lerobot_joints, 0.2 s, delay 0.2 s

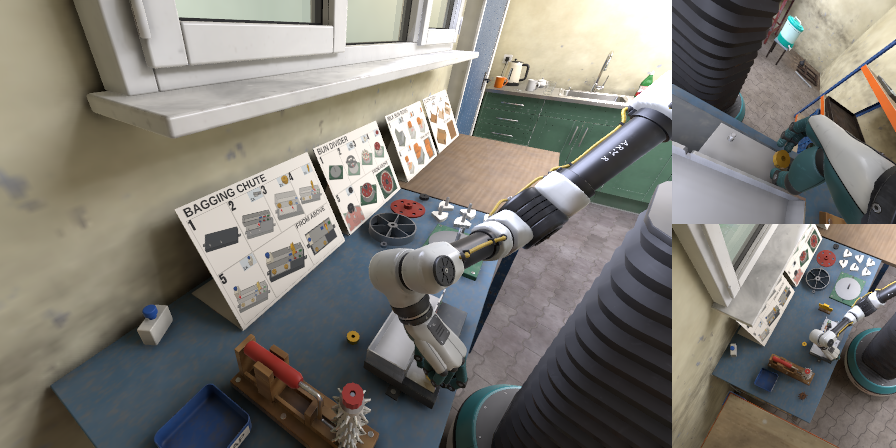R joints 24 23 72 58 -104 -98, 430 -314 51, 0 -1 -100, -14 99 -1, 33, tips 15 24 124, 24 72 125, 7 72 126, -10 41 66, -21 39 59. Torso joints 451. Base. Camera 798 -218 586, -59 -59 -55, -73 69 4
{"j1.pos": 23.7, "j2.pos": 23.3, "j3.pos": 71.6, "j4.pos": 57.8, "j5.pos": -104.2, "j6.pos": -98.5, "grip.pos": 34, "thumb_x.pos": 15.3, "thumb_y.pos": 24.3, "thumb_z.pos": 124.4, "index_x.pos": 24.0, "index_y.pos": 72.2, "index_z.pos": 125.0, "middle_x.pos": 6.6, "middle_y.pos": 71.7, "middle_z.pos": 125.6, "ring_x.pos": -9.8, "ring_y.pos": 40.6, "ring_z.pos": 66.1, "little_x.pos": -21.1, "little_y.pos": 39.4, "little_z.pos": 59.3, "t1.pos": 451.4, "forward.pos": 0.0, "left.pos": 0.0, "turn_left.pos": 0.0}

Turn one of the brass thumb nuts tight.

{"j1.pos": 23.7, "j2.pos": 23.8, "j3.pos": 71.6, "j4.pos": 58.6, "j5.pos": -103.8, "j6.pos": -97.9, "grip.pos": 23, "thumb_x.pos": 15.1, "thumb_y.pos": 30.1, "thumb_z.pos": 124.5, "index_x.pos": 24.0, "index_y.pos": 66.6, "index_z.pos": 125.1, "middle_x.pos": 6.6, "middle_y.pos": 67.1, "middle_z.pos": 125.4, "ring_x.pos": -9.8, "ring_y.pos": 40.7, "ring_z.pos": 65.3, "little_x.pos": -20.7, "little_y.pos": 38.7, "little_z.pos": 59.9, "t1.pos": 451.4, "forward.pos": 0.0, "left.pos": 0.0, "turn_left.pos": 0.0}
